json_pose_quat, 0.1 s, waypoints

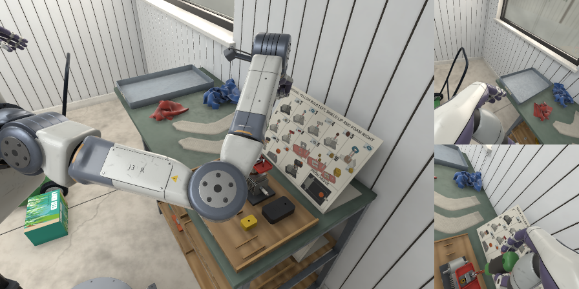R 447 -618 352, -1 0 -100, 98 -18 -1, 38, tips 15 20 124, 24 73 125, 7 73 125, -9 40 62, -22 40 56. L 518 273 437, 25 -72 -64, -91 -41 11, 96, tips 15 12 123, 21 -106 124, 4 -106 125, -13 -107 122, -28 -104 102. Camera -219 -630 739, 75 18 -63, 23 -97 0
{"right": {"position": [0.447, -0.618, 0.352], "rotation": [0.002, -0.769, -0.640, 0.005], "gripper": 0.038, "thumb": [0.015, 0.020, 0.124], "index": [0.024, 0.073, 0.125], "middle": [0.007, 0.073, 0.125], "ring": [-0.009, 0.040, 0.062], "little": [-0.022, 0.040, 0.056]}, "left": {"position": [0.518, 0.273, 0.437], "rotation": [0.269, 0.773, -0.473, 0.327], "gripper": 0.096, "thumb": [0.015, 0.012, 0.123], "index": [0.021, -0.106, 0.124], "middle": [0.004, -0.106, 0.125], "ring": [-0.013, -0.107, 0.122], "little": [-0.028, -0.104, 0.102]}}

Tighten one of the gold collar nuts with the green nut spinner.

{"right": {"position": [0.447, -0.618, 0.351], "rotation": [-0.001, -0.479, -0.878, 0.001], "ring": [-0.009, 0.040, 0.065], "little": [-0.022, 0.040, 0.058]}, "left": {"position": [0.519, 0.272, 0.437], "rotation": [0.268, 0.774, -0.470, 0.328]}}
